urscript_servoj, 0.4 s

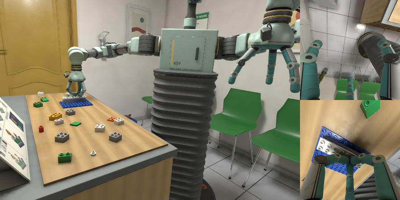R joints 98 127 -106 112 -129 100 -3, 109 -619 51, 0 0 -100, -75 66 0, 6, tips 0 -12 132, 9 5 131, -9 5 131. L joints 104 44 -87 102 -121 124 -74, 481 226 250, 0 0 -100, 0 -100 0, 142, tips 0 82 147, 71 -41 147, -71 -41 147. Torso joints 339. Base. Camera 1025 23 298, -95 -20 -23, -22 97 6
servoj([1.7114, 2.2167, -1.8556, 1.9597, -2.2489, 1.7377, -0.0461]) # right
rq_move(245) # right
set_thumb([0.000, -0.012, 0.132]) # right
set_index([0.009, 0.005, 0.131]) # right
set_middle([-0.009, 0.005, 0.131]) # right
servoj([1.8150, 0.7641, -1.5253, 1.7830, -2.1059, 2.1644, -1.2837]) # left
rq_move(0) # left
set_thumb([0.000, 0.082, 0.147]) # left
set_index([0.071, -0.041, 0.147]) # left
set_middle([-0.071, -0.041, 0.147]) # left
set_torso([0.339])
set_base([0.000, 0.000, 0.0000])

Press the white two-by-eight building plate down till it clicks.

servoj([1.7600, 2.2127, -1.9729, 1.9158, -2.2578, 1.6473, -0.0185]) # right
rq_move(236) # right
set_thumb([0.000, -0.013, 0.132]) # right
set_index([0.012, 0.007, 0.132]) # right
set_middle([-0.011, 0.007, 0.132]) # right
servoj([1.8159, 0.7566, -1.5264, 1.7787, -2.1068, 2.1662, -1.2819]) # left
set_base([0.000, 0.000, 0.0002])
